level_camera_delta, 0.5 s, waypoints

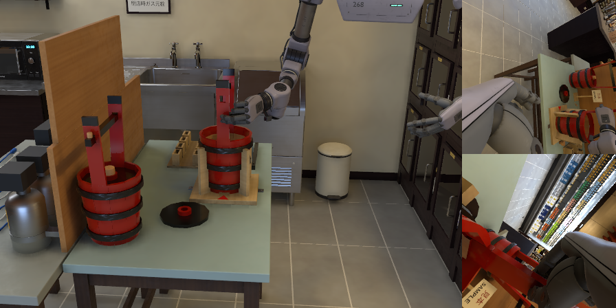R -22 492 1582, -99 13 0, 1 12 -99, 3, tips 15 35 124, 21 54 126, 5 53 125, -12 43 56, -28 40 51. L 575 434 1469, -79 8 61, 41 -67 62, 96, tips 15 12 123, 26 -105 124, 5 -106 125, -16 -106 122, -40 -102 103. Base. Camera 795, 0 37 93, 100 0 0

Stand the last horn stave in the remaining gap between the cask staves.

R500507501500500500497t502509497i499493497m500495497r500500500l500500500 L500500500t500500500i500500500m500500500
